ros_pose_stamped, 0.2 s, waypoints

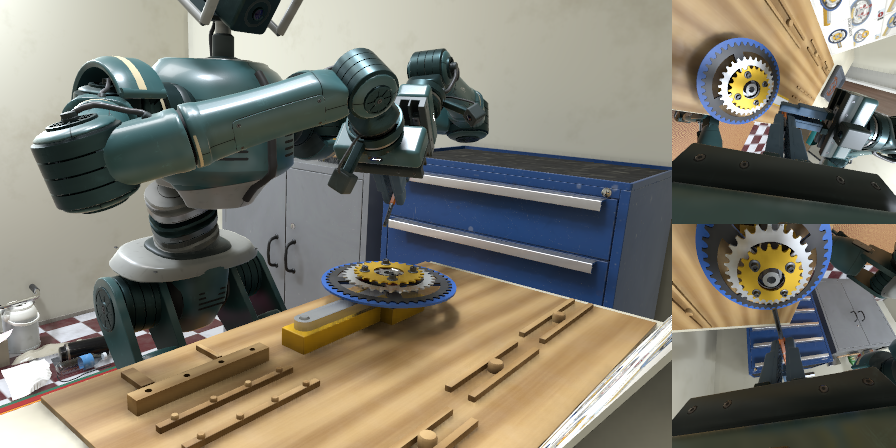R 415 -1 179, -23 67 -71, -95 -32 1, 7. L 404 32 208, 25 -66 -71, 25 -66 71, 4. Base. Camera 875 -647 321, -64 73 -23, 75 67 4
right_pose: {position: {x: 0.4147, y: -0.0006, z: 0.1792}, orientation: {x: -0.752, y: 0.538, z: 0.312, w: 0.219}}
right_gripper: {position: 0.0067}
left_pose: {position: {x: 0.4035, y: 0.0321, z: 0.2085}, orientation: {x: 0.909, y: 0.164, z: 0.071, w: 0.376}}
left_gripper: {position: 0.0041}
base: {forward: 0.0000, left: 0.0000, turn_left: 0.000}

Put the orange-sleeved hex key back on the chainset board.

right_pose: {position: {x: 0.4144, y: -0.0009, z: 0.1795}, orientation: {x: -0.755, y: 0.533, z: 0.310, w: 0.221}}
right_gripper: {position: 0.0000}
left_pose: {position: {x: 0.4030, y: 0.0319, z: 0.2085}, orientation: {x: 0.909, y: 0.165, z: 0.065, w: 0.377}}
left_gripper: {position: 0.0301}
base: {forward: -0.0005, left: -0.0004, turn_left: 0.000}
